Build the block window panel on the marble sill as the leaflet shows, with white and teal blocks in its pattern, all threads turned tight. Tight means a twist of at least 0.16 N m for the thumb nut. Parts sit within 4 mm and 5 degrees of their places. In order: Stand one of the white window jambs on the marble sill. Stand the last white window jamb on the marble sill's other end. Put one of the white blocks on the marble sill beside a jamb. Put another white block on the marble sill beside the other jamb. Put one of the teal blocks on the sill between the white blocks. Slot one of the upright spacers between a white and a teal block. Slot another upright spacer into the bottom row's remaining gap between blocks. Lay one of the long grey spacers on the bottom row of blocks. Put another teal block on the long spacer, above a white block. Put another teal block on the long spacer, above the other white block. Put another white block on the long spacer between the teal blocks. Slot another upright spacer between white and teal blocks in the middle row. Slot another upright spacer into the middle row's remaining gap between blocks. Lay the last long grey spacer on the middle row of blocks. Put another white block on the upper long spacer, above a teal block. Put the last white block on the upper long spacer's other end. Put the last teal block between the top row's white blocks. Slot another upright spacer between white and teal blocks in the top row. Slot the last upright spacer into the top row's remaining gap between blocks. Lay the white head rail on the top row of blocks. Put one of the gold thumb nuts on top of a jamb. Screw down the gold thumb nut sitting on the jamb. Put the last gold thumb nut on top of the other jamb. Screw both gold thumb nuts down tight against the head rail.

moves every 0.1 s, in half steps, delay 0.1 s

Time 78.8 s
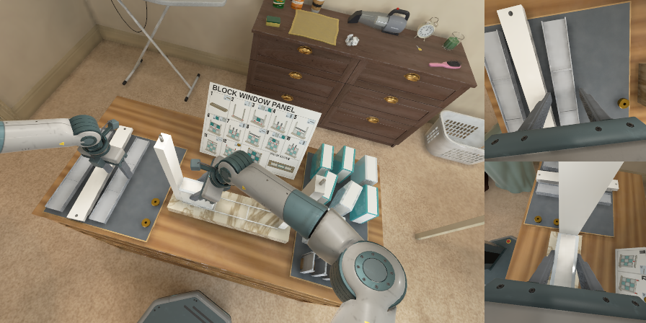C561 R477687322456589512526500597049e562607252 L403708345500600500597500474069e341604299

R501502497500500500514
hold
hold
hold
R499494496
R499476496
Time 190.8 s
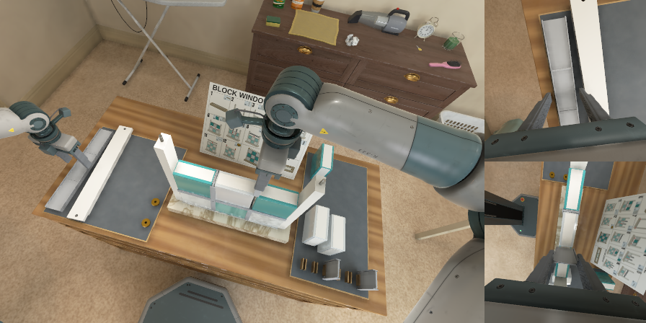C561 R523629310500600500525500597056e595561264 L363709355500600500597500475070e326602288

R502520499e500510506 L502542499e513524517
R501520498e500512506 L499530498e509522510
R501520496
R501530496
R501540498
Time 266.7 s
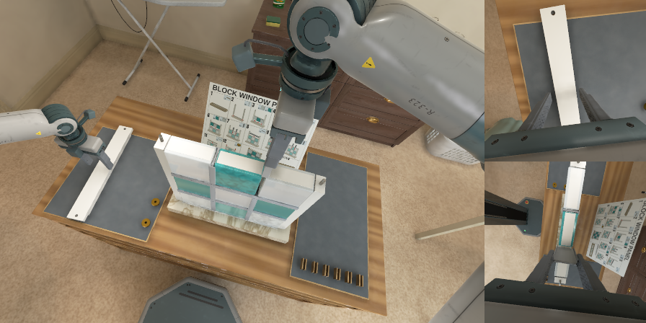C561 R523599310500600500525500597056e591548259 L383708353500600500598500480069e332605295

R501520498501500502500 L501540498
R501522498 L501534498
R503530497 L501520498
R503540497
R503552497
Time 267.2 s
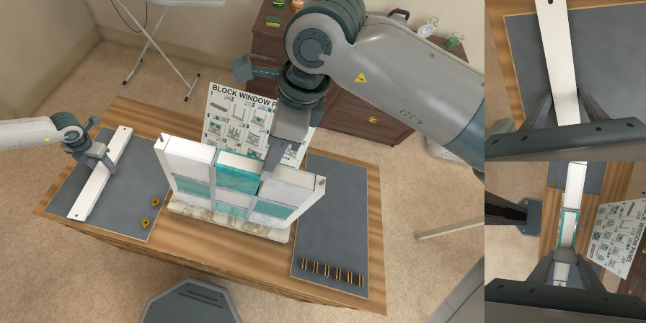C561 R523604310499600500525500597056e592550260 L384716353500600500598500481069e333608297

R501562496
R501568496e507530512
R501570498
R501568498
R501566498
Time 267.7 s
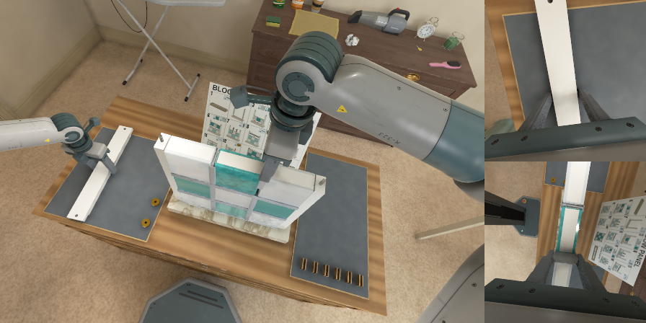C561 R523618310499600500525500597056e594556262 L384716353500600500598500481069e333608297

R501558496
R503546497
R501526498
hold
R501504496
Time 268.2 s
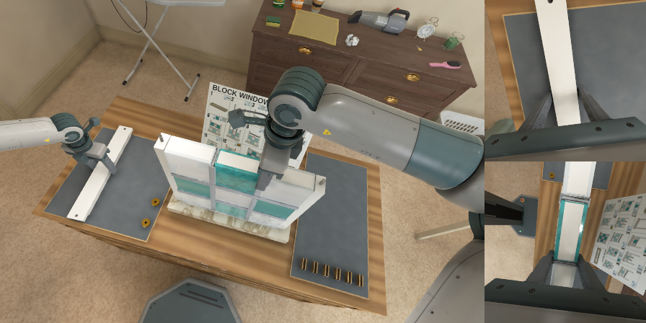C561 R523629310499600500525500597056e596562264 L384716353500600500598500481069e333608297

hold
L501498498
R501504498500500500511 L501498498500500500460
L501498498500500500460
L501498498500500500460
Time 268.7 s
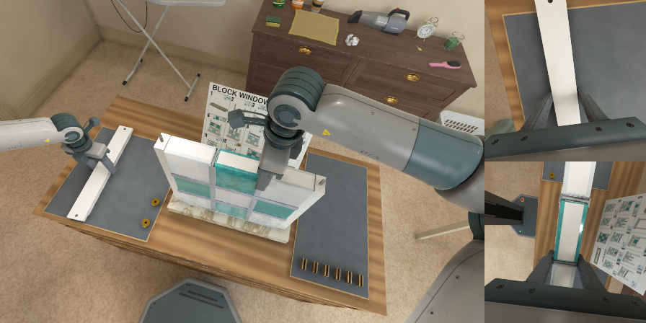C561 R523629310500600500525500597063e596562264 L384716353500600500598500481056e333608297

L501498498500500500490
R503494495 L501498498500500500490
R503476495 L501498498500500500490
R503454495 L501494498
R501422498e487460489 L501478498
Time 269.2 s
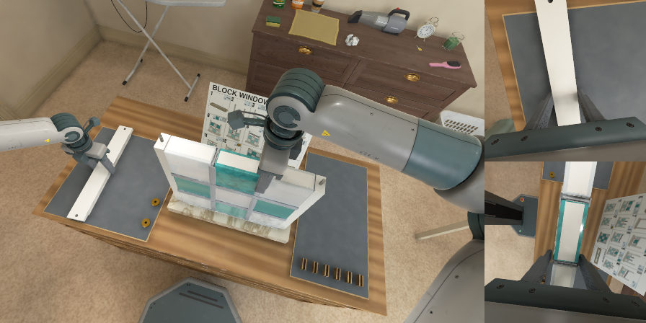C561 R524629310500600500525500597067e596562264 L384716353500600500598500481057e333608297

R501398498e483450484 L501454498
R512386493500492500500e488450478 L505424497500496500500
R526392487500484500500e498462476 L512400493500492500500
R545422482500470500500e516484473 L524382489500486500500
R561454480500462500500 L534372487500482500500
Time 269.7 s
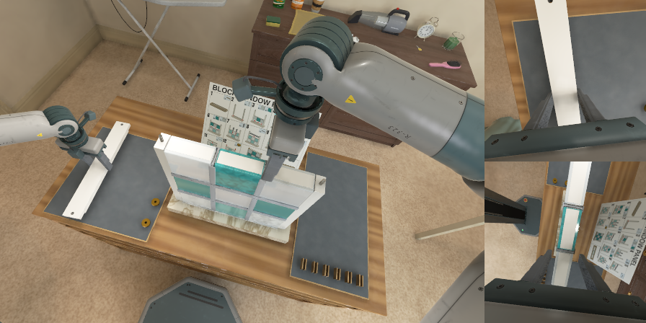C561 R525609310500600500521500598067e594553260 L384706353500600500598500482057e331605295

R571482479500454500500 L537368484500478500500
R573492480500452500500 L539368483500476500500e502456499
R571498479500452500500 L537368484500474500500
R570498477499452498500 L537368484500476500500
R570498477499452498500e540518464 L537368484498476501500
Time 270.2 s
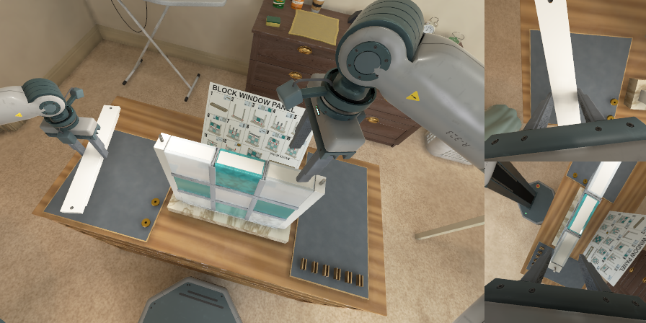C561 R539603306499600500489500599067e603556253 L391679350500600501600500499057e330596292

R571498479499452498500e536504455 L539368483500476500500
R571500479500452500500e535504453 L539368483500476500500
R571500479500452500500e533504452 L539368483500476500500
R570498477502452499500e531504452 L537368484500476500500
R571498479502452499500e529508455 L539368483500476500500
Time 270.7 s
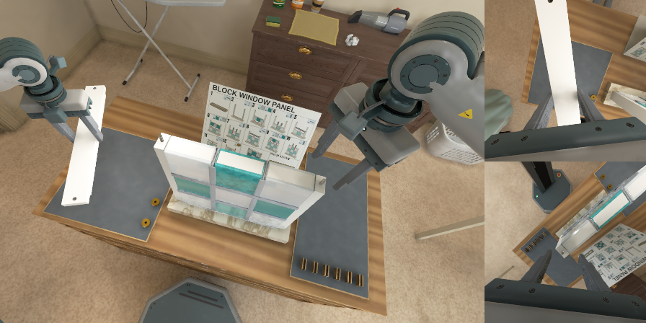C561 R554603302499600500454500589067e611559243 L399651347500600500598500517057e332587294

R570500477500452500500e528512457 L537368484500476500500
R568498476499452498500e525504454 L541370483500476500500
R567498472499452498500e525506454 L547374481500474500500
R562498467499452498500 L558380476500472500500
R561498463500452500500e526518458 L575392472500468500500
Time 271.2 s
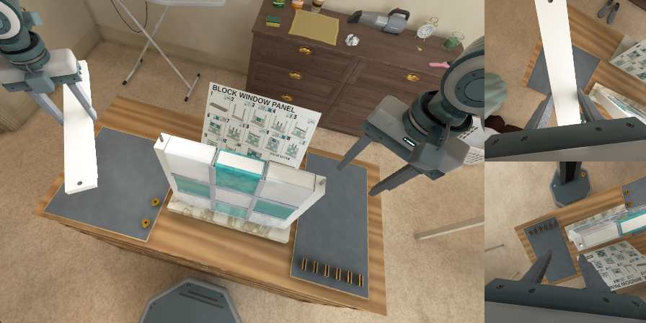C561 R569603298499600500426499567067e618560232 L408623344500600500593500536057e338574297

R558498460500452500500e522508451 L593410469500466500500
R555498456500452500500e522508449 L609434465500464500500
R550500454500452500500e522516451 L618456462500464500500
R546498448500452500500 L624474459500464500500
R543498445501452498500 L626488460500464500500e594448533
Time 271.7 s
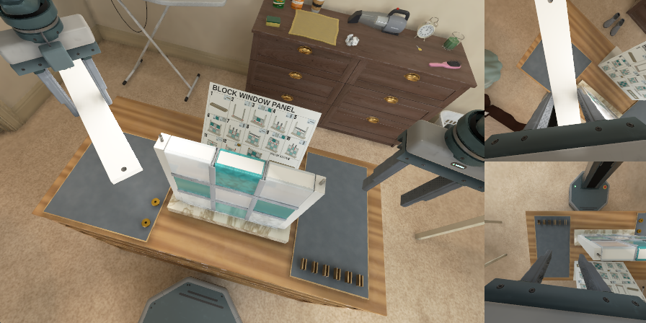C561 R581603289499600500407499536067e623563220 L428606337500600500581500559057e353560303

R540498442501452498500 L628494460500466500500e598452532
R537498438499452498500 L628498460501466498500e600452527
R537498436500452500500 L628498460501466498500e606456526
R535500437500452500500 L628498460501464498500e609458521
R532506440500456500500 L626498460499464498500e616460517
